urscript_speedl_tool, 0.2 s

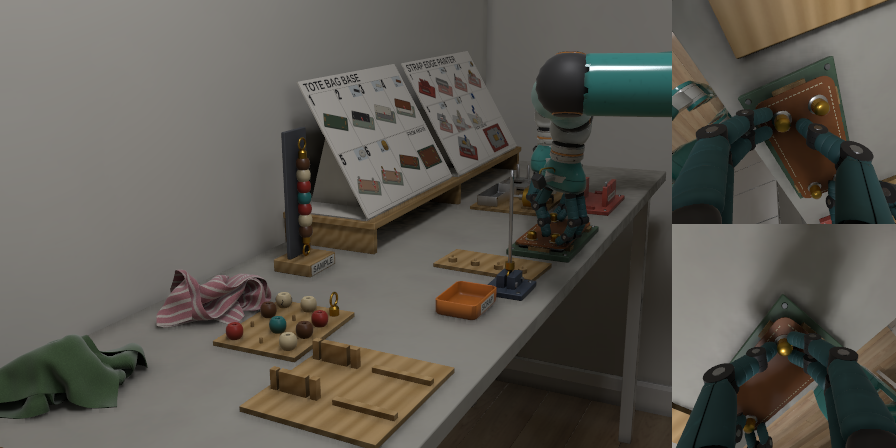R 436 442 1627, 6 100 0, 98 -6 21, 10, tips 0 -16 146, 12 12 147, -12 11 147. L 403 442 1481, -6 99 10, -56 -12 82, 26, tips 0 22 145, 12 -21 146, -12 -20 146. Base. Camera 484, -1 27 96, 100 3 0

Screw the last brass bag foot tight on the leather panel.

speedl(in_tool([-0.003, -0.001, 0.002, 0.01, -0.05, 1.12]), a=5) # right
rq_move(255) # right
set_thumb([0.000, 0.088, -0.033]) # right
set_index([0.000, -0.044, -0.026]) # right
set_middle([0.000, -0.050, -0.024]) # right
speedl(in_tool([0.000, 0.000, 0.000, 0.00, 0.00, 0.00]), a=5) # left
rq_move(200) # left
set_thumb([0.000, 0.000, 0.000]) # left
set_index([0.000, 0.000, 0.000]) # left
set_middle([0.000, 0.000, 0.000]) # left
set_base([0.000, 0.000, 0.00])
